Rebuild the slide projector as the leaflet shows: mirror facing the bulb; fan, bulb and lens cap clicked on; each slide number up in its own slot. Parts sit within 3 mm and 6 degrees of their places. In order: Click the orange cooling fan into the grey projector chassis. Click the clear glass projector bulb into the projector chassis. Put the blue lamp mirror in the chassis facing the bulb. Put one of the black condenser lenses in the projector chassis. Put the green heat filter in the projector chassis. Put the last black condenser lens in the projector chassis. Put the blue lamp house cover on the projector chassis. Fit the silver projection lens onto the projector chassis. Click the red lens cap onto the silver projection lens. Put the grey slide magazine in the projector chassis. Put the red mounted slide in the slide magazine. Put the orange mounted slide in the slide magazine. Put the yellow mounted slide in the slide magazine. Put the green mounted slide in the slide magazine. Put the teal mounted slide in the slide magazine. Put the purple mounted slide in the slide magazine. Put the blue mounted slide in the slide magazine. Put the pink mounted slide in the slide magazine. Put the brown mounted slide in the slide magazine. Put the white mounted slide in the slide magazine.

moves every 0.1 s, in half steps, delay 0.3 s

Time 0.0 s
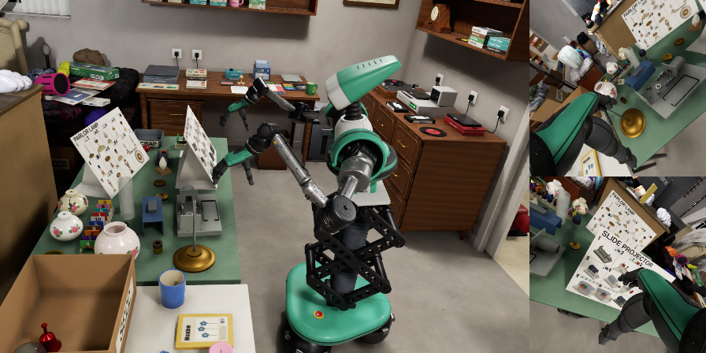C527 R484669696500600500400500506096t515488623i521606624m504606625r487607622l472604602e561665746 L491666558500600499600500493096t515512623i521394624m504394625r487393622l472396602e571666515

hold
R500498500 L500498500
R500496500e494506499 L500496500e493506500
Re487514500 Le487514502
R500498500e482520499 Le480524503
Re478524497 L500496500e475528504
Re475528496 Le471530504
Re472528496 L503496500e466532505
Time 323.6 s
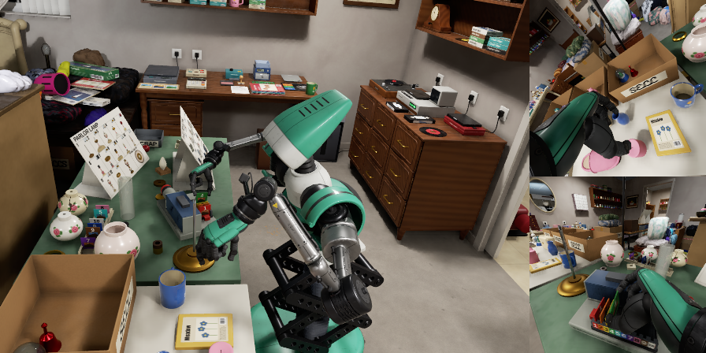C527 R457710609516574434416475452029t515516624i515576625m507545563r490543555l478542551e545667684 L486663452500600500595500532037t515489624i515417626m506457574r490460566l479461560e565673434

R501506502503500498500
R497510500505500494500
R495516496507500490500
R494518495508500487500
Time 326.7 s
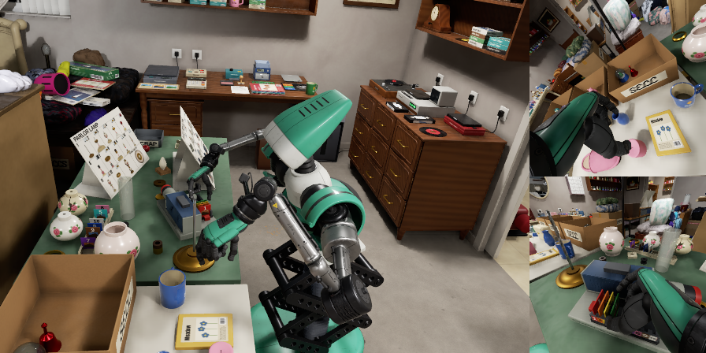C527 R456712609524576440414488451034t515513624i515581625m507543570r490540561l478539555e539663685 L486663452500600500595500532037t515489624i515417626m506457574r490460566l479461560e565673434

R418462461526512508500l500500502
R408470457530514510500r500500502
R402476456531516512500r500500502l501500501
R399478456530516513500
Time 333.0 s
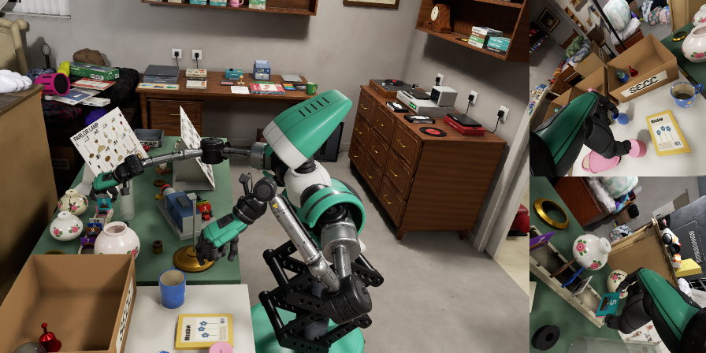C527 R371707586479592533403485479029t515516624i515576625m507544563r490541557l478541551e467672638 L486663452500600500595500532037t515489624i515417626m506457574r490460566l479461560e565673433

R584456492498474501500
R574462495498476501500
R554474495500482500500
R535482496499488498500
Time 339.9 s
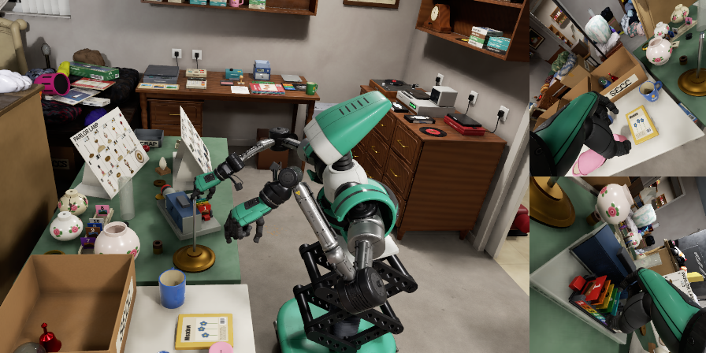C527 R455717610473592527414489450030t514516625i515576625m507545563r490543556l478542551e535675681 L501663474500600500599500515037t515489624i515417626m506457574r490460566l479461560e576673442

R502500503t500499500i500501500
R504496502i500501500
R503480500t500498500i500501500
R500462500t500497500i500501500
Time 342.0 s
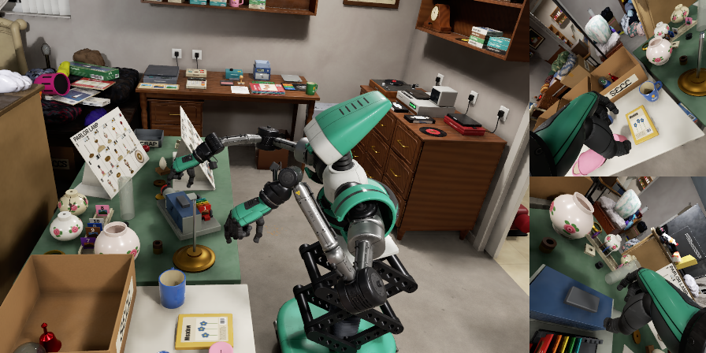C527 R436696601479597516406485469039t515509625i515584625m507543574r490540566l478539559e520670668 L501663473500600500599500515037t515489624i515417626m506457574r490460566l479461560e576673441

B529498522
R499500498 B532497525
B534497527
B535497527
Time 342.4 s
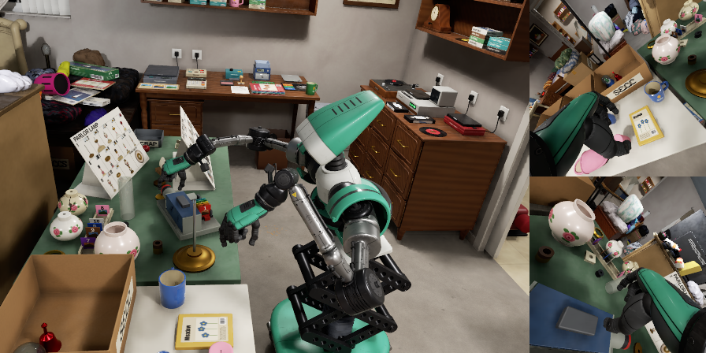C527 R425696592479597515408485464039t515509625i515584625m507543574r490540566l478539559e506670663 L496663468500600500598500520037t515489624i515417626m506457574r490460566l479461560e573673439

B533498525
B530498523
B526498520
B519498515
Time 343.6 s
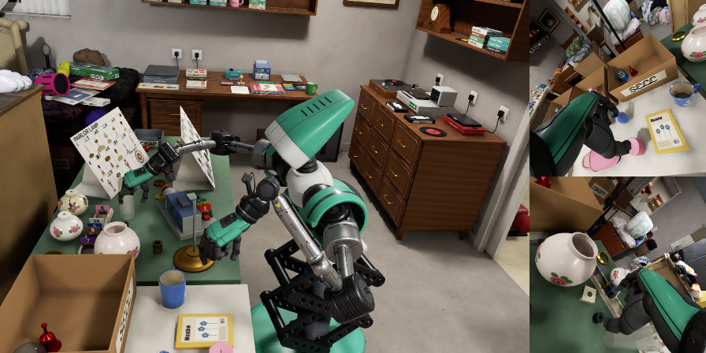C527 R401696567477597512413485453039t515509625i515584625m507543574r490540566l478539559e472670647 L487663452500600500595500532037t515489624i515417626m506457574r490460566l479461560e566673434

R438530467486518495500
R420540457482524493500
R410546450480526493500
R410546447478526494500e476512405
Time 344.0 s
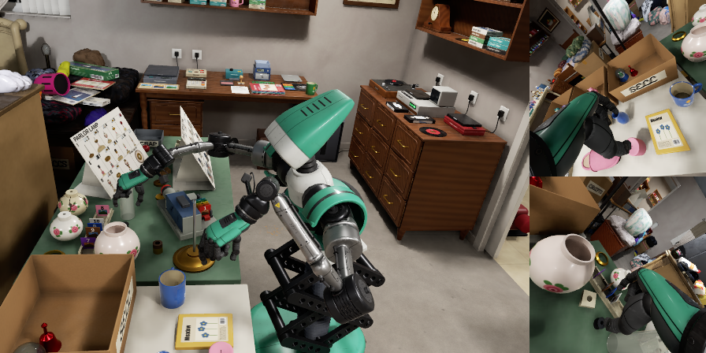C527 R393700563480598508410485460039t515509625i515584625m507543574r490540566l478539559e469672640 L487663452500600500595500532037t515489624i515417626m506457574r490460566l479461560e566673434

R417542450479524496500
R428536454482522496500
R448528464486516498500
R468518474490512500500
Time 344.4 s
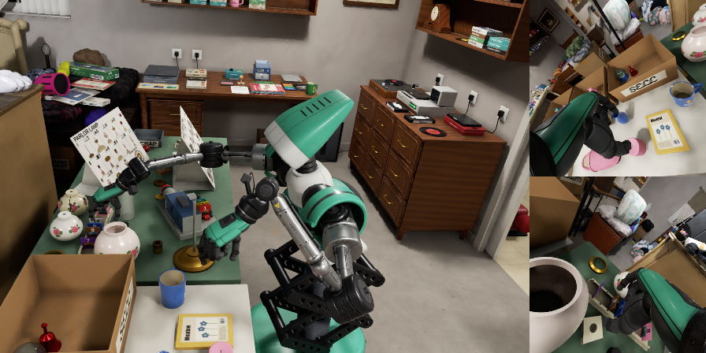C527 R375709551488599496403487479039t515509625i515584625m507543574r490540566l478539559e464675620 L487663452500600500595500532037t515489624i515417626m506457574r490460566l479461560e566673434

R484508489
R495500496
hold
hold
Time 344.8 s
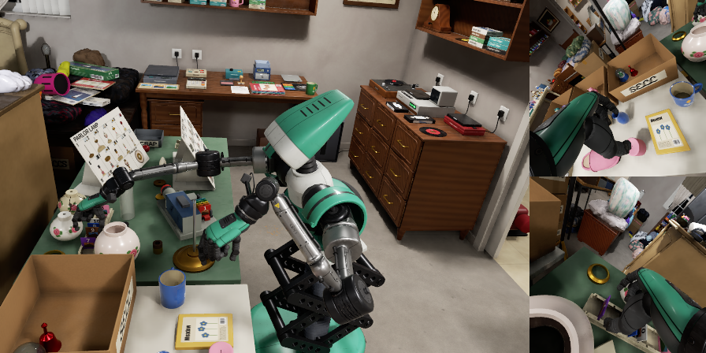C527 R367714545489599490401488488039t515509625i515584625m507543574r490540566l478539559e464675607 L487663452500600500595500532037t515489624i515417626m506457574r490460566l479461560e566673434

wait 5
R500498500
hold
R499498498
hold
R500498500
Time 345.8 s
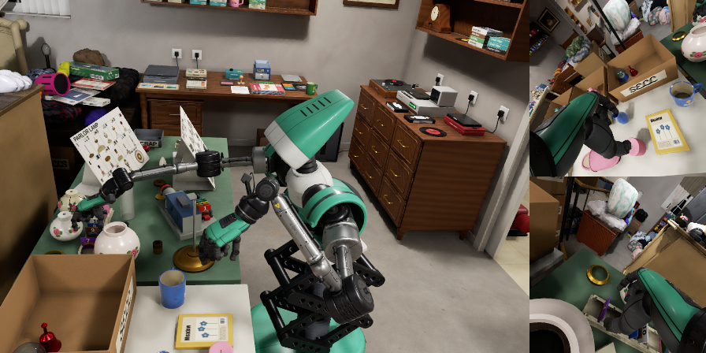C527 R367714545488599490401487489039t515509625i515584625m507543574r490540566l478539559e464675606 L487663452500600500595500532037t515489624i515417626m506457574r490460566l479461560e566673434

R501500502
R499508498507502500500
R498520497513502500500
R501530494513500500500
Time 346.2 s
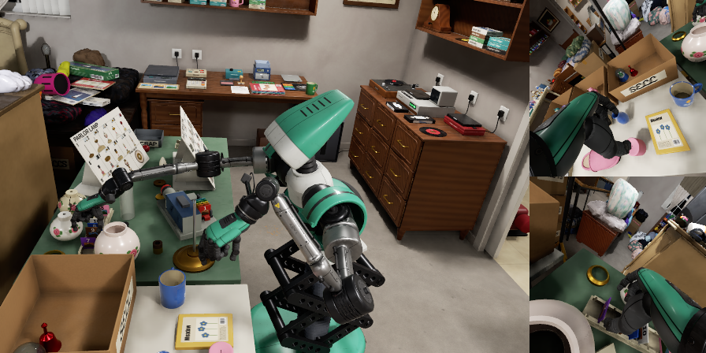C527 R367714545488599490401487489039t515509625i515584625m507543574r490540566l478539559e464675606 L487663452500600500595500532037t515489624i515417626m506457574r490460566l479461560e566673434

R500538497508500501500
R502532499
R501524502
hold
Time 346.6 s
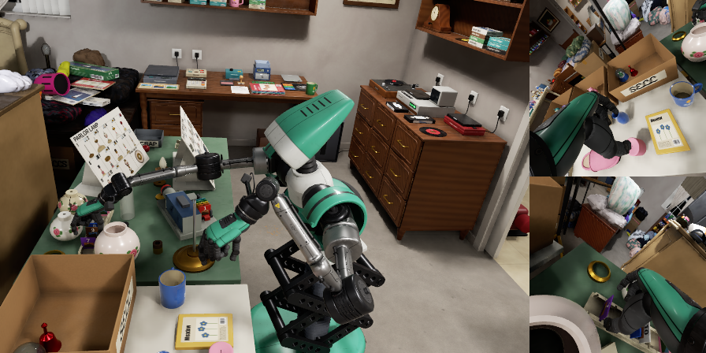C527 R366720545488599497401488488039t515509625i515584625m507543574r490540566l478539559e464676601 L487663452500600500595500532037t515489624i515417626m506457574r490460566l479461560e566673434

R500502500
hold
hold
hold
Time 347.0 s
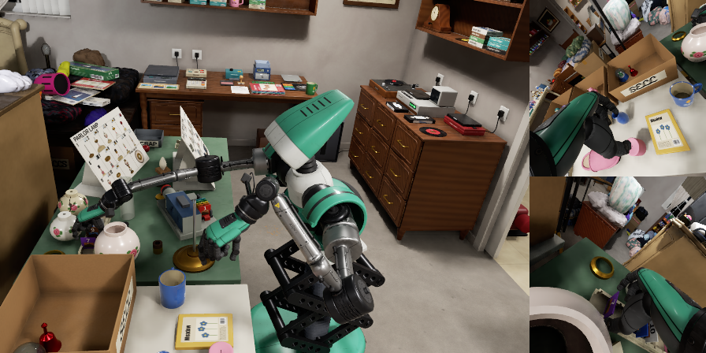C527 R366723545488599498401488489039t515509625i515584625m507543574r490540566l478539559e465678601 L487663452500600500595500532037t515489624i515417626m506457574r490460566l479461560e566673434

hold
R502500499t500502500i500497500
Rt500504500i500495500
R500500500
Rt500504500i500495500
Rt500503500i500495500
Rt500503500i500495500
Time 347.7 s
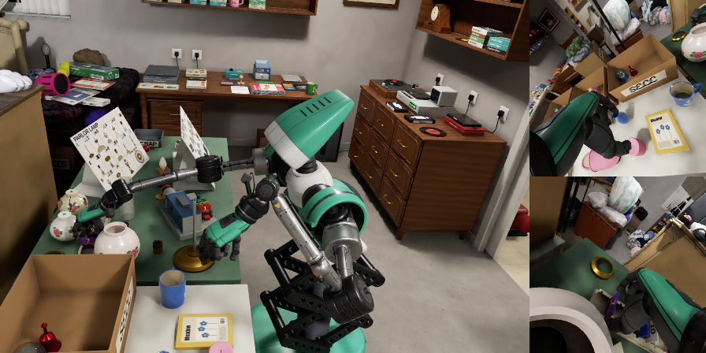C527 R366723545488599498401488489034t515512625i515580625m507543574r490540566l478539559e465678600 L487663452500600500595500532037t515489624i515417626m506457574r490460566l479461560e566673434

Rt500501500i500498500
Rt500505499i501495499m500500499r500500499l501500499
Rt501510499i502490499m500500497r500500497l501501497
Rt501512498i502489498
Rt501513498i501488498m500500497r500500497l501500497
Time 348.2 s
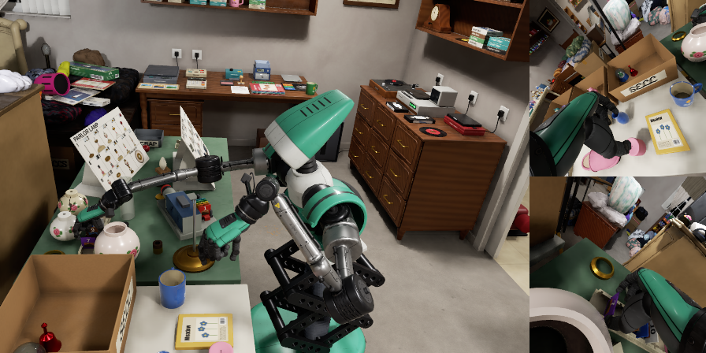C527 R366723545488599498401488489031t515514625i515576626m507543574r490540566l478539559e465678600 L487663452500600500595500532037t515489624i515417626m506457574r490460566l479461560e566673434

Rm500500497r500500497l500500498
Rm500500497r500500497l500500498
Ri501488498m500500497r500500497l500500498
hold
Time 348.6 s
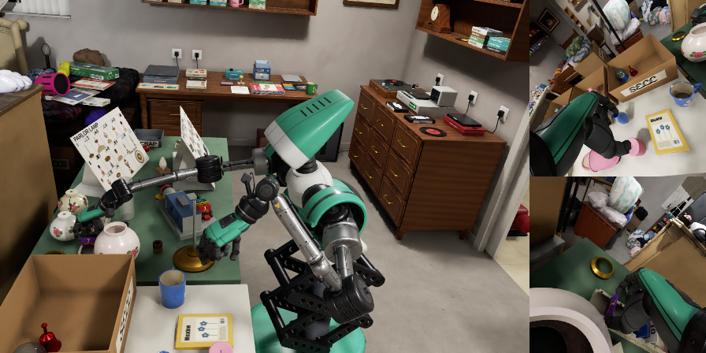C527 R366723545488599498401488489029t515515624i515575625m507543569r490540562l479539555e465678600 L487663452500600500595500532037t515489624i515417626m506457574r490460566l479461560e566673434

Rm500500497r500501497l500501498
R506496501500498500500
R511494502500496500500
R514494502500494500500m500501498r499501499l500501499
R512496503500494500500
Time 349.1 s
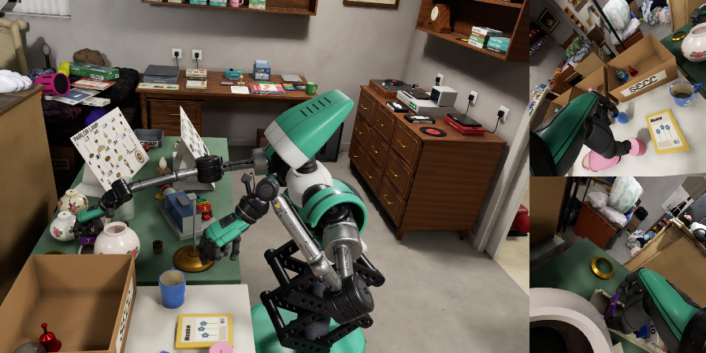C527 R367723545488599498401488488029t515515624i515575625m507543565r490541558l479540552e465678601 L487663452500600500595500532037t515489624i515417626m506457574r490460566l479461560e566673434

R507498502
R503498500m500501499r500501499l500501499
hold
hold
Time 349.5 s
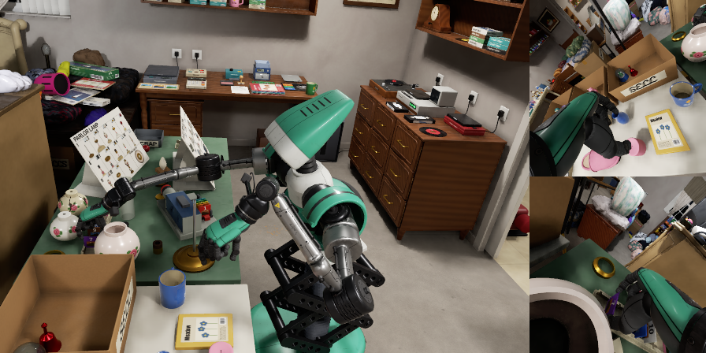C527 R369722545488599497402487485030t515515624i515575625m507544563r490541557l478541552e464679606 L487663452500600500595500532037t515489624i515417626m506457574r490460566l479461560e566673434

hold
R500478500
R501456502
R508436504500496500500e496470521
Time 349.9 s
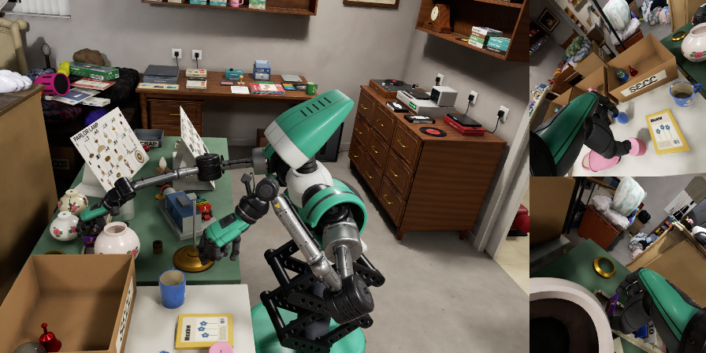C527 R369722545488599497402488485030t515515624i515575625m507545563r490542556l478542551e464679606 L487663452500600500595500532037t515489624i515417626m506457574r490460566l479461560e566673434

R518428511500492500500e496470538
R540422523497486500500e500478570
R557420532494482499500e504486592
R561426534496482501500e509488588
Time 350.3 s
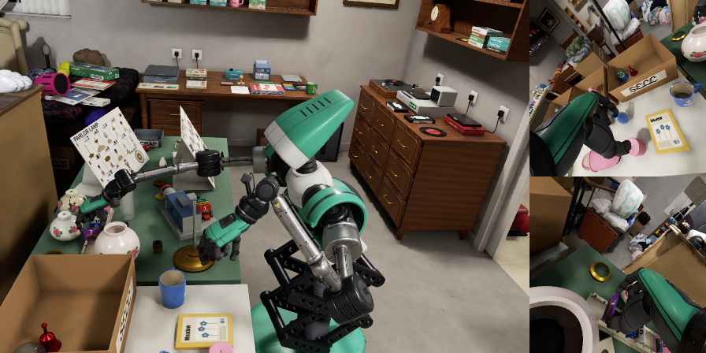C527 R371710546488599497402487482030t515515624i515575625m507545563r490542556l478542551e463674610 L487663452500600500595500532037t515489624i515417626m506457574r490460566l479461560e566673434

R554436529496484501500e511488572
R540450520497486500500
R527468512499490498500
R515484506
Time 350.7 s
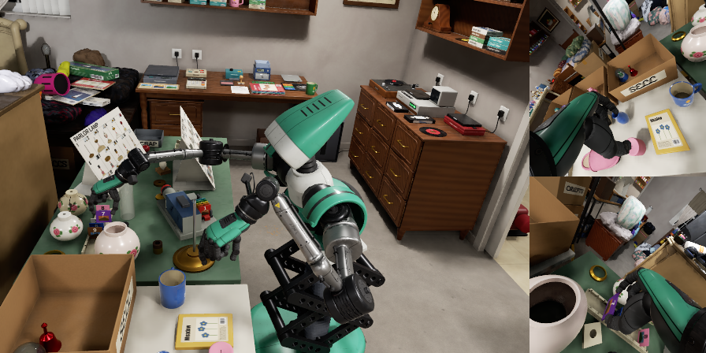C527 R382695552487599492406485471030t515515624i515575625m507545563r490542556l478542551e465671628 L487663452500600500595500532037t515489624i515417626m506457574r490460566l479461560e566673434

R504494502499498498500
hold
R500500500
B499500500
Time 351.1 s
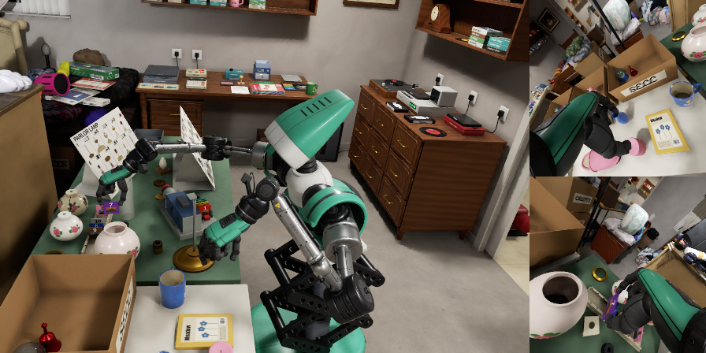C527 R386691554487599491407485467030t515515624i515575625m507545563r490542556l478542551e466670632 L487663452500600500595500532037t515489624i515417626m506457574r490460566l479461560e566673434

B492497494
B478492484
B464488473
B454485465
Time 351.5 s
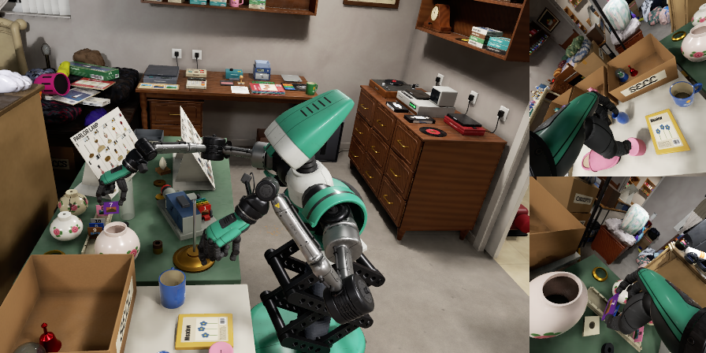C527 R386691555488599491407486467030t515515624i515575625m507545563r490542556l478542551e467670633 L487664453500600500595500531037t515489624i515417626m506457574r490460566l479461560e566673435

B449484461
B449484463
B456487468
B468490476
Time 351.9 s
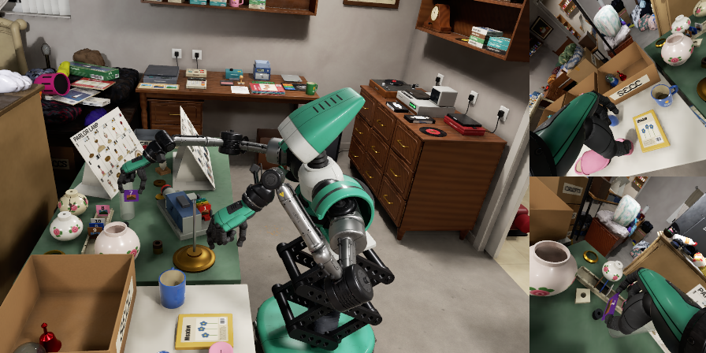C527 R402690585487599492404485476030t515515624i515575625m507545563r490542556l478542551e490670654 L493663474500600500598500522037t515489624i515417626m506457574r490460566l479461560e570673447

R496502495 B483494486
hold
hold
hold
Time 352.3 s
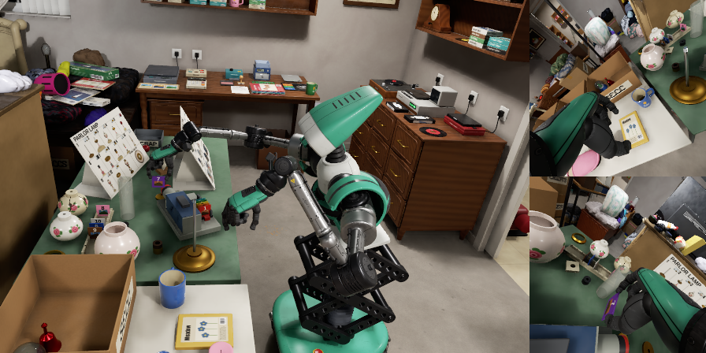C527 R417690606486599493403485483030t515515624i515575625m507545563r490542556l478542551e508670668 L499663488499600500599501515037t515489624i515417626m506457574r490460566l479461560e573673456

hold
hold
hold
hold
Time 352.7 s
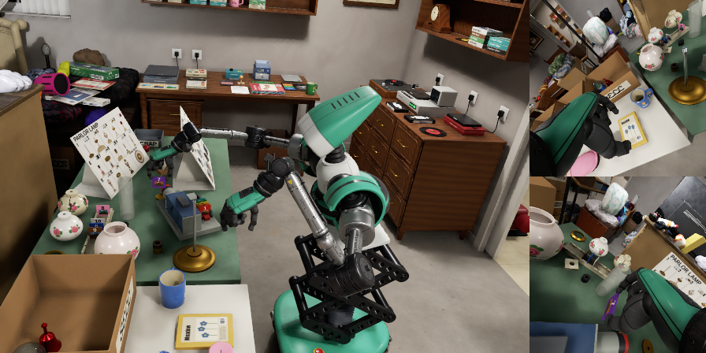C527 R416691606486599493403485483030t515515624i515575625m507545563r490542556l478542551e508670668 L498663488500600500599500515037t515489624i515417626m506457574r490460566l479461560e573673456

hold
hold
hold
R520500507498494501500
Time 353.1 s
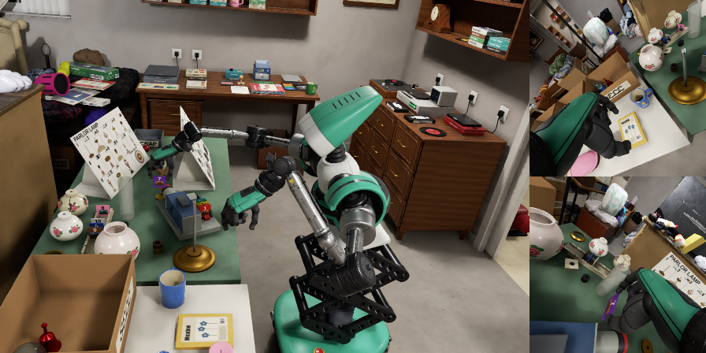C527 R416691606486599493403485483030t515515624i515575625m507545563r490542556l478542551e508670668 L498663488500600500599500515037t515489624i515417626m506457574r490460566l479461560e573673456

R542504513498488501500
R571508524497482502500
R590508530494476502500
R604510535496474501500
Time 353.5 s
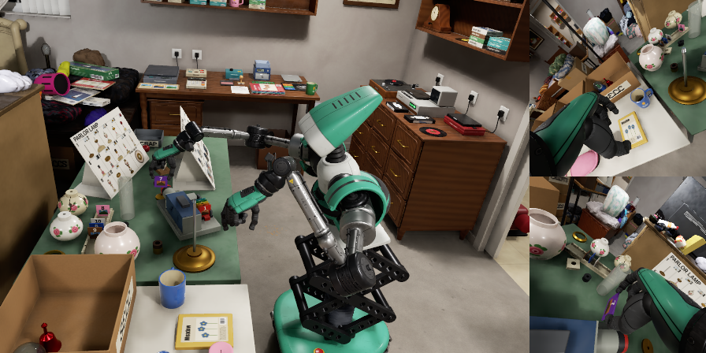C527 R419691607486599492403485480030t515515624i515575625m507545563r490542556l478542551e509670670 L498663488500600500599500515037t515489624i515417626m506457574r490460566l479461560e573673456

R604514535496474501500
R591526531496474501500e579498571
R574538525494474499500e573494557
R549538516496480498500
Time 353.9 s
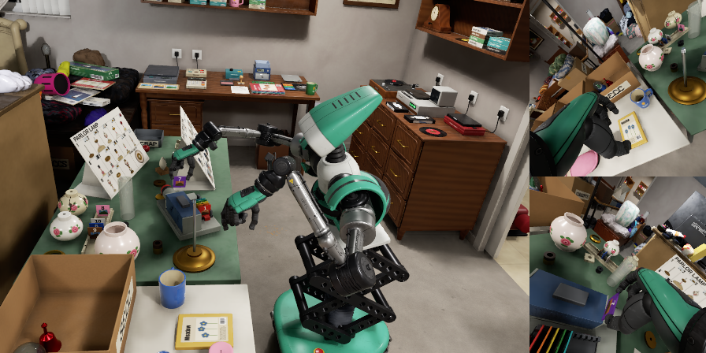C527 R438693613485598488408482465030t515515624i515575625m507545563r490542556l478542551e520674686 L498663488500600500599500515037t515489624i515417626m506457574r490460566l479461560e573673456

R528530507497488500500
R511518502
hold
hold
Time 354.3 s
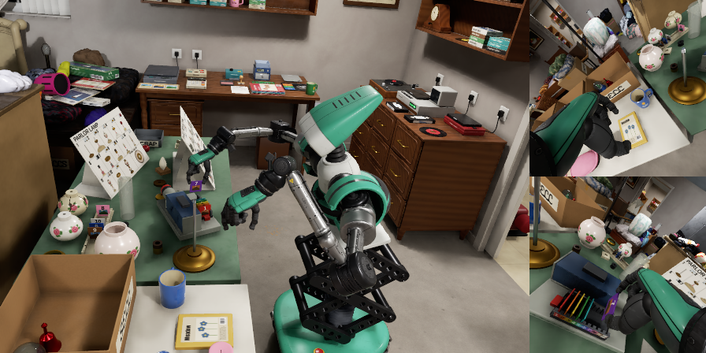C527 R451701617487597482415479451030t515515624i515575625m507545563r490542556l478542551e536673699 L498663488500600500599500515037t515489624i515417626m506457574r490460566l479461560e573673456

hold
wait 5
R503504498496498505500
R505510496493496510500
R506520498
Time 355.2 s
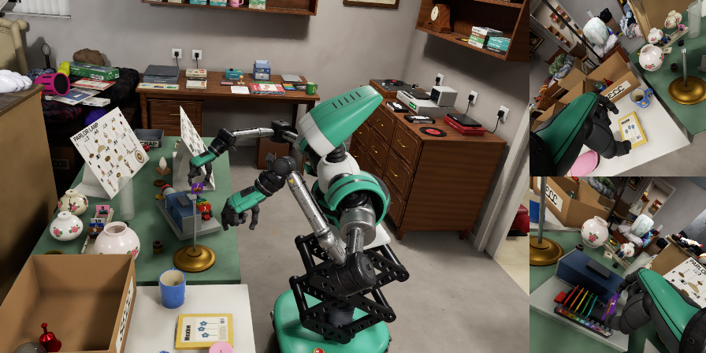C527 R452702617487598482415480451030t515515624i515575625m507545563r490542556l478542551e536673699 L498663488500600500599500515037t515489624i515417626m506457574r490460566l479461560e573673456

R503526500
R500528500
R500524500
R500518500
